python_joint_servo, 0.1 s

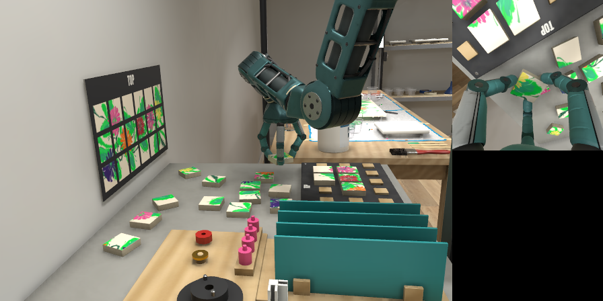R joints 50 15 95 -42 -111 -96, 263 -328 68, 1 0 -100, 86 51 1, 50, tips 0 -29 151, 30 17 152, -31 18 152. Torso joints 789. Base. Camera 208 659 366, 19 -94 -27, -98 -19 -5
arm.servo_j([0.880, 0.256, 1.664, -0.737, -1.932, -1.673])
arm.gripper.move(0.050)
arm.move_thumb(0.000, -0.029, 0.151)
arm.move_index(0.030, 0.017, 0.152)
arm.move_middle(-0.031, 0.018, 0.152)
torso.move(0.789)
base.move(0.000, 0.000, 0.000)

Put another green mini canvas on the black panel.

arm.servo_j([1.054, 0.303, 1.582, -0.733, -1.944, -1.590])
arm.gripper.move(0.035)
arm.move_thumb(0.000, -0.023, 0.149)
arm.move_index(0.013, 0.009, 0.146)
arm.move_middle(-0.014, 0.010, 0.147)
